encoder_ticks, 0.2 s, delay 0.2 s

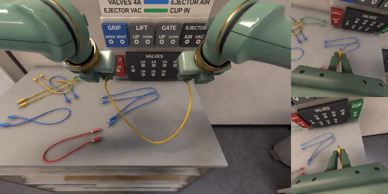R joints 104 40 -73 127 109 -120 118, 499 -131 1051, 57 6 -82, 10 -100 0, 13. L joints 128 40 -98 126 104 -95 113, 502 123 1056, 58 -5 -81, -10 -100 0, 13. Torso joints 250. Base. Head 0 46. Camera 184 0 1286, 69 0 -72, 0 -100 0
3231,2502,1219,3497,3291,677,3395,13,3501,2499,928,3487,3236,962,3329,13,250,0,0,2048,2048,2571

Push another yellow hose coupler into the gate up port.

3235,2499,1217,3498,3293,675,3400,0,3502,2503,929,3491,3236,962,3329,0,250,26,-44,2048,2048,2570
